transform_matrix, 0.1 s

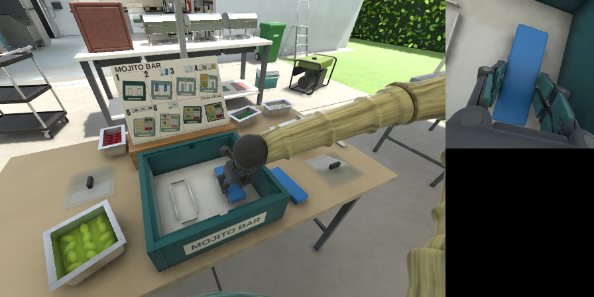R 547 -101 45, 40 10 -91, 26 -97 0, 56. Base. Head -8 39. Camera 135 -12 537, 77 -11 -63, -14 -99 0
matrix: 0.881 0.256 0.398 0.547 0.234 -0.967 0.103 -0.101 0.411 0.003 -0.912 0.045; gripper: 0.056
base: 0.000 0.000 0.000
head: -0.139 0.681

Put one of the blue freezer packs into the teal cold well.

matrix: 0.885 0.256 0.390 0.547 0.234 -0.967 0.104 -0.101 0.403 -0.001 -0.915 0.040; gripper: 0.046
head: -0.137 0.681
